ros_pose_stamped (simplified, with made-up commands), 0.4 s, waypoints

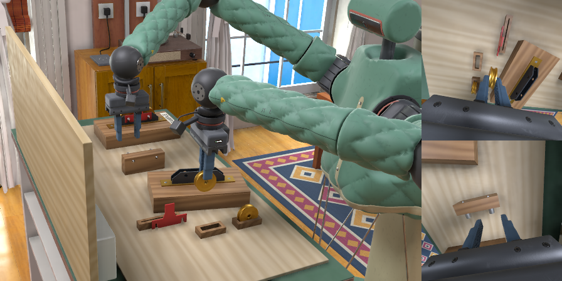R 802 14 111, 0 0 -100, 96 29 0, 41. L 637 321 145, 1 -3 -100, 21 -98 4, 14. Camera 856 1443 740, -18 -89 -41, -98 18 5
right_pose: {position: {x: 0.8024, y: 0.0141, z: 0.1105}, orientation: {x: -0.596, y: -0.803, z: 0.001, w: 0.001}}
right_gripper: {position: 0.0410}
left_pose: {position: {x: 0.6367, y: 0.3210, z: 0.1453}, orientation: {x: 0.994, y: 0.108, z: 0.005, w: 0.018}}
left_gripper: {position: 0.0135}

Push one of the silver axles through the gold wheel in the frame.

right_pose: {position: {x: 0.8024, y: 0.0144, z: 0.0745}, orientation: {x: -0.597, y: -0.802, z: 0.001, w: 0.001}}
left_pose: {position: {x: 0.6608, y: 0.2305, z: 0.1553}, orientation: {x: 0.997, y: 0.036, z: 0.005, w: 0.061}}
left_gripper: {position: 0.0000}
